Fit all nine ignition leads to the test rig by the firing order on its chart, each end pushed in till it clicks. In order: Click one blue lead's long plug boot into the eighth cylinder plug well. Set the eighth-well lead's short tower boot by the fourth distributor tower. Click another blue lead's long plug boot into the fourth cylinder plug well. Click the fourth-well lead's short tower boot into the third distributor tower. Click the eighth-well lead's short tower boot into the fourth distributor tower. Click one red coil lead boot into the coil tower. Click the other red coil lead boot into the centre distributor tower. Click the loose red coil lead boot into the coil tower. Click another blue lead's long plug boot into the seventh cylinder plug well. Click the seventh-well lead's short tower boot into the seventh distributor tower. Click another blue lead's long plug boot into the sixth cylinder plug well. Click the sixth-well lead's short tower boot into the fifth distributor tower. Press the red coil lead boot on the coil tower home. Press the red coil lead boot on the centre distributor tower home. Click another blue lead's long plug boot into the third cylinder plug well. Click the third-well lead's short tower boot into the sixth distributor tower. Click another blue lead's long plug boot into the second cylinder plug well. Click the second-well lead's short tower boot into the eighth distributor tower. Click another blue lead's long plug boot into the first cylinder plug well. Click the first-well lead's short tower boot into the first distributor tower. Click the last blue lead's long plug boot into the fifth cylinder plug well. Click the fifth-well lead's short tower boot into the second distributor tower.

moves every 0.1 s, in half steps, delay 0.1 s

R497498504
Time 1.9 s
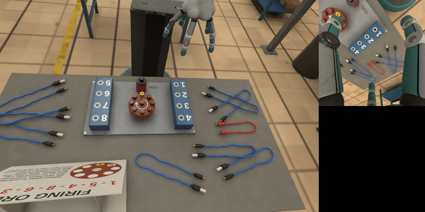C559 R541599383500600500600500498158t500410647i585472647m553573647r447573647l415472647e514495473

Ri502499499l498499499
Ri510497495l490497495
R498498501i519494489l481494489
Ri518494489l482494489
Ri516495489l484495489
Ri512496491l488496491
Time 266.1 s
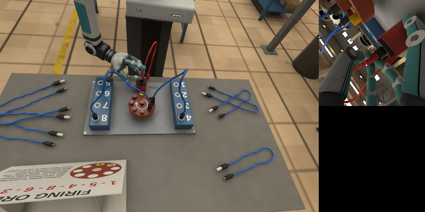C559 R498659386588525460541502591013t500484646i589471645m508510645r490510645l411471645e449542419

Rt498520488
Rt499515492m503494498r503491495
Rt500504498m501498500r500497499
Rt500499500m501500500r499500500
Rm501500500r499500500
Rt500500499m502501500r500501499
Rt500500499r500501499
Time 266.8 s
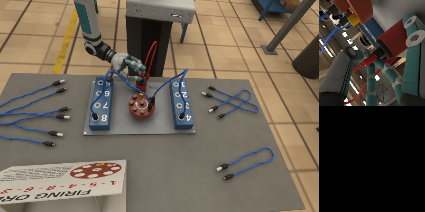C559 R498659387588525460540502591016t500481647i589471645m508511645r489511645l411471645e449542418

Rt500498500i502499499m504503501r498503500l498500499
Rt500497499m504504500
Rm504503500
Rt500499500i502500499m502502500l498499499
R499496503i511497494m501502501r500501501l489496493
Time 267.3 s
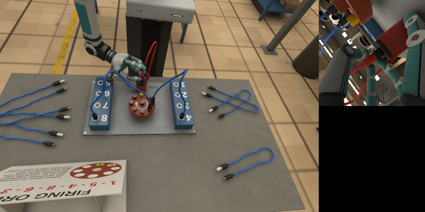C559 R498660387588526461540502591024t500478646i590471644m512515645r488514645l409471645e449542418

R494490505i516495490r500502501l485495490
R487484509i511496493r500502501l485495489
R482480509i511497493l490497493
R480474510i511497492
R473464513r500501500l496499497
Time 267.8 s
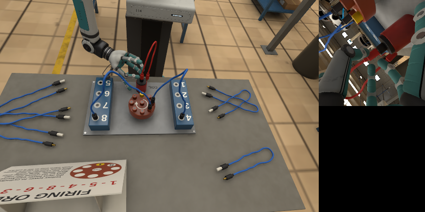C559 R494655388588526461540502591025t500479646i607465634m513516646r488516646l391464632e448538422

R468458516i505498496l498499498
R469458518l498499498
R472462516i501499499l498499498
R485478510m500501501
Ri501500499
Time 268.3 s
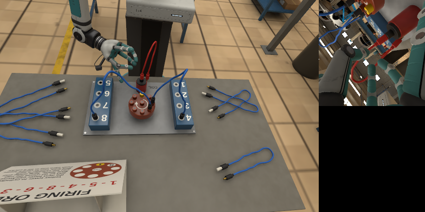C559 R487646392588526460541502591026t500478646i612463630m513517646r488517646l388463630e448530430

R500498500
hold
Rr500501501
R502500499i502499498 B499500500
R502500495 B498500500
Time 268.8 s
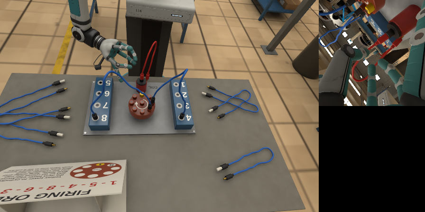C559 R487646391588526461540502591027t500478646i611464631m513517647r487517647l387463629e448530430

R501498493 B496499500
R503498492 B494499500
R502498490 B492499500
R502498486 B491500500
R502498481 B490500500
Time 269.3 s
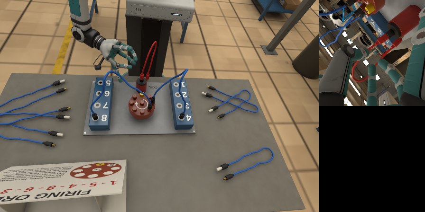C559 R487646392588526461540501592027t500478646i613463629m513517647r487518647l387463629e449530432

R503500479 B489499500
R502500477 B488498500
R502498477 B487499500
R503498474 B486499500
R505498473 B485499500
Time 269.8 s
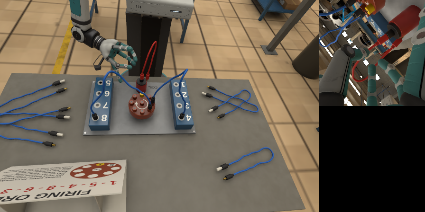C559 R487646391588526461540502592027t500478646i613463629m513517647r487518647l387463629e451531435

R504498471 B484498500
R503498470 B484498500
R501498470 B484499500
R501500470 B484499500
R504500471 B484498501
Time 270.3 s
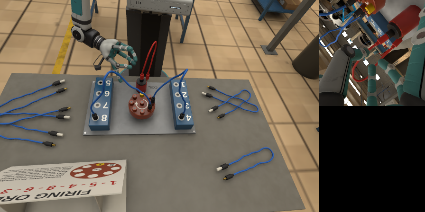C559 R487646391588526461540501592027t500478646i613463629m513517647r487518647l387463629e453533440

R504498471 B484498501
R502498472 B484499500
R503498474 B485499500
R504498476 B486499500
R502498477 B487499500
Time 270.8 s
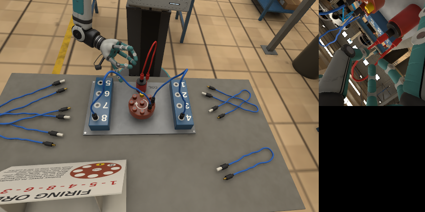C559 R487646392588526461540501592027t500478646i613463629m513517647r487518647l387463629e454535445

R500498478 B488499500
R502498481 B490499500
R503498483 B491499500
R503498488 B492499500
R502498490 B493499500
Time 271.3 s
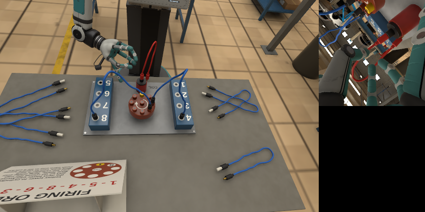C559 R487646392588526461540501592027t500478646i613463629m513517647r487518647l387463629e455536449

R501498493 B495500500
R500500496 B497500500
B498500500
R500498500
hold
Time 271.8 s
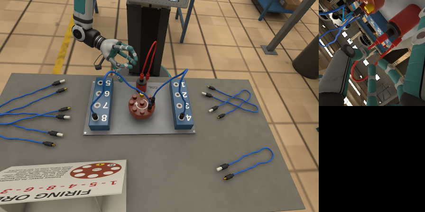C559 R487646392588526461540502592027t500478646i613463629m513517647r487518647l387463629e456536450

hold
hold
R496492506506516508500
R495488512512534516500
R495482516515542522500
R493482517518546527500
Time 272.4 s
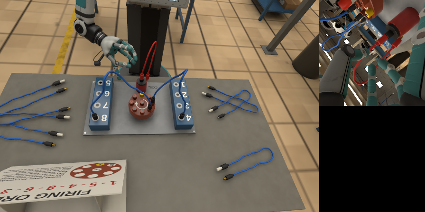C559 R486645392581533451551500586027t500478646i613463629m513517647r487518647l387463629e458530454

R493482517519546533500
R495482516520544537500
R495482518523542538500
R495482518525540537500
R497482517526538534500
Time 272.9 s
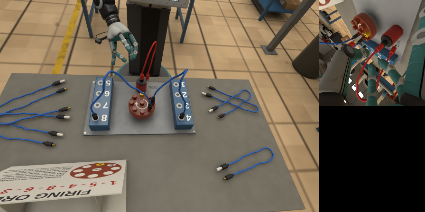C559 R482641397536566434583509554027t500479646i613463629m513517647r487518647l387463629e481504473

R496484515527538532500
R498486514528538526500
R500486513528536517500
R502490508522526509500
R502494504513516505500
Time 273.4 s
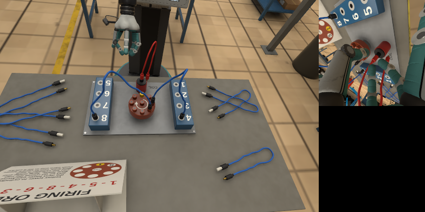C559 R481638401498585448594519527027t500479646i613463629m513517647r487518647l387463629e495497485

R496496502508512503500
R494494501508510503500
R499496503509510500500
R504498505508510498500
R503496505508510498500
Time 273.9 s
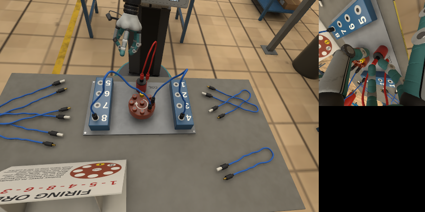C559 R481637402490589456596519518027t500479646i613463629m513517647r487518647l387463629e496497485

R500494504513512498500
R499494507522526494500
R500494509530540490500
R503494510535542485500
R504494509533540481500
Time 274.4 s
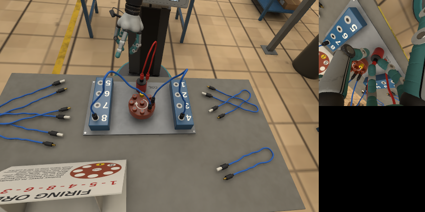C559 R481636404487596474599513500027t500479646i613463629m513517647r487518647l387463629e497497484

R502496508530536479500
R501498506523530480500
R500498504512518488500
hold
hold
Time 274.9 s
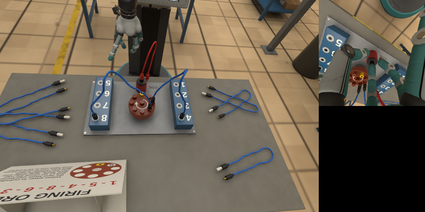C559 R483636406500600500596500472027t500479646i613463629m513517647r487518647l387463629e495500477

hold
hold
hold
R496498502
R496500502
hold
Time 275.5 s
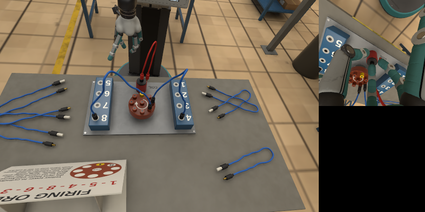C559 R482636406500600500596500472027t500479646i613463629m513517647r487518647l387463629e495500477

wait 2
Rt500496502i498501502m503504501r497503501l502501501
Rt500478506i491503507m513518505r487518505l508503506
Rt500454505i482506513m527537505r473537505l517506512
Rt500443499i477507514m534547499r466547499l521507512
Rt500457495i481506511m528539495r472539495l516505508
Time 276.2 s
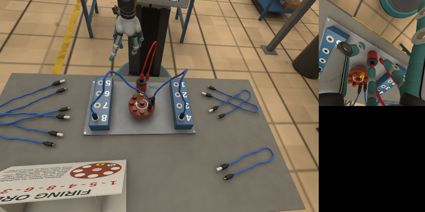C559 R482636406500600500596500472090t500445653i601467639m531542653r469542653l402468641e495500477

Rt500474494i489504506
Rr493509496
hold
Rr499501499
Rt500502500i499500500
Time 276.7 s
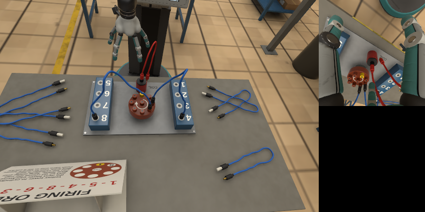C559 R482636406500600500596500472158t500409647i586472647m553573647r447572647l414472647e495500477

R501500506497494504500t500506500i496501500m498497500r502497500l504501500
R506506513492484511500t500509500i493502500m496494500r504494500l507502500
R512512516486476513500t500510500i491503500m494492500r506492500l509503500
R515516517483474515500t500510500i490503500m494492499r506492500l509503500
R515518517479474512500t500508500i490503500m495492499r506492500l510503500
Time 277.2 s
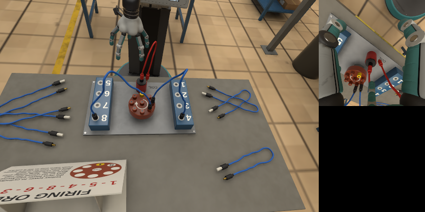C559 R484638408493599492599506485145t500420647i577475647m547565648r453565647l423475647e497498480

R516520514476472510500t500506499i490503499m495492499r506492499l510503499
R518524509476470505500t500505500i490503500m494492500r506492500l510503500
R521528507477472498500t500505500i490503500m494492500r506491500l510504500
R518522505482478495500t500506500i490504500m493491500r507491500l510504500
R512514503489486496500t500508500i489504500m493491500r507491500l511504500
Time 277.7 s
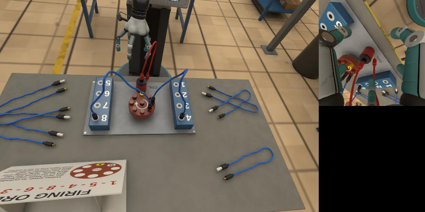C559 R489645410493595469599510509117t500430647i561480647m538553647r462552647l438480647e498498481

R507508501492492497500t500508500i489504500m493491500r507491500l511503500
R502506499493494499500t500508500i489503500m493491500r507491500l511503500
R497506499494494501500t500508500i489503500m493490500r507491500l511503500
R499508498493494499500t500508500i489503500m493490500r507490500l511504500
R504508500494492496500t500509500i489504500m493490500r507490500l511504500
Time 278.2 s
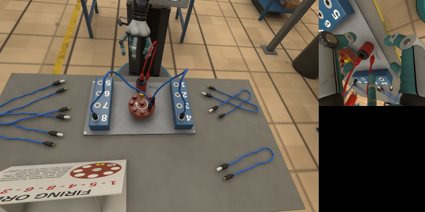C559 R491647409496593462598510516089t500442647i547485647m529540647r471540647l453484647e498498480

R513514500491488495500t500510500i489504500m493491500r507490500l512504500
R520522495486482494500t500511500i489504500m493491500r507491500l512504500
R519526489482482491500t500511500i489504500m493491500r507491500l512504500
R518526487483484488500t500511500i488504500m493490500r507490500l511504500
R517524485485484487500t500511500i494502500m497495500r503495500l506502500
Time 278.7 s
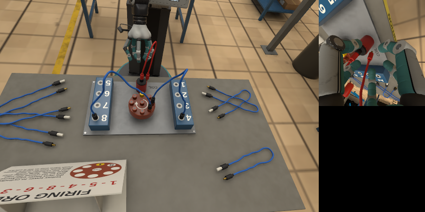C559 R496653407508587451596507529052t500459647i529491647m518525647r482525647l471491647e495503470

R514524484486486485500t500511500i495501500m497495500r503496500l505501500
R513522485488490484500t500511500
R512518488491490487500t500503499i494502498m497495498r504495498l505502498
R507510492493494490500t500501499i499501499m499499499r501499499l501500499
Rt500503500
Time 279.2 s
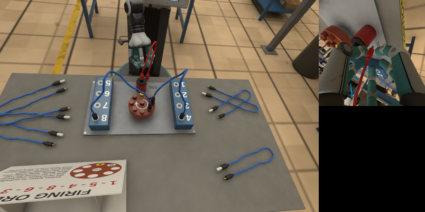C559 R500659402524579444592499539032t500473646i521493646m513518646r487518646l479493646e489510460

Rt500506498i494502497m496495497r503495497l506502497
Rt500512495i484505492m490487492r509487492l515505492
Rt500499501i502499501m501502501r499501501l498500501
R505500496t500497502r495506503
R512500488t500496503r494508505
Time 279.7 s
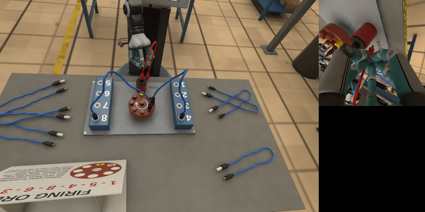C559 R501659402525578443592498539020t500479645i515495644m509513644r490513644l484495644e490510459

R516500483
R516502483r499501501
R514502484
R514502484
R510500488
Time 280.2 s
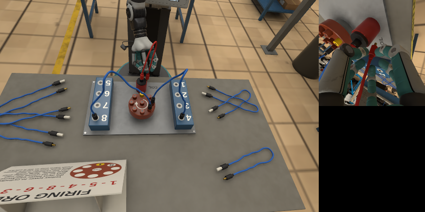C559 R505660397525579444592498539031t500477647i522493647m514519646r486519647l478493646e492512457

R505498496
hold
hold
Rt500501500i499500500r501499500
Rt500504500i496501500m498497500r503496500l504501500
Rt500505500i495502500m498496500r504496500
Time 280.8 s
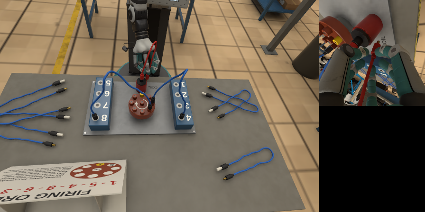C559 R506660396525579443592498539029t500478647i521493647m513519647r487518647l478493647e493512457

Rt500505500i495502500m497496500r504495500l505501500
Rt500505500i495502500m497496500r504495500l505501500
Rt500505500i495502500m497496500r503495500l505502500
Rt500505500i495502500m497496500r504495499l505502500
Rt500505500i495502500m497496500r504495499l505502500
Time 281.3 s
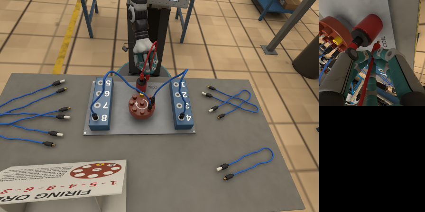C559 R506660396525579443592498539013t500486647i514496647m509513647r492511647l486495647e493512457

Rt500505500i494502500m497496500r504495500l505502500
Rt500506500i499500500m497495500r504495500l506502500
Rt500506499i499500498m496495499r505493501l506502499
Rt500507499i500500498m495494500r506492499l509503501
Rt500509498m494493501r506491497l509503500
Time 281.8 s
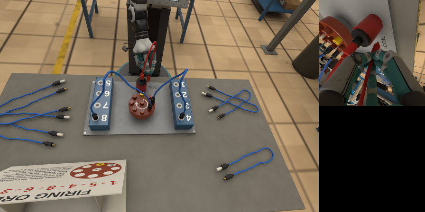C559 R506660396525579443592498539005t500490649i513496647m507509649r495508651l490497650e493512457

Rt500510499m494492500r503495498l510503498
Rt500508496i497501499m495494497r505492496l509503496
Rt500513492i490503495m491488493r510485492l517506492
Rt500517489i484505491m487481488r514479487l523507487
R501494502t500519488i483505490m484479486r515477485l524508486
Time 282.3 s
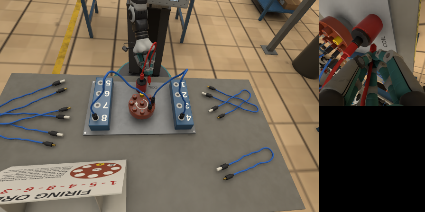C559 R506660396525579443592499539003t500490650i510496646m506507651r496508651l492497651e493512457

R504490505t500519489
R507486505i487505492
R507486505t500520489
R507484501504504503500
R509484496509512505500
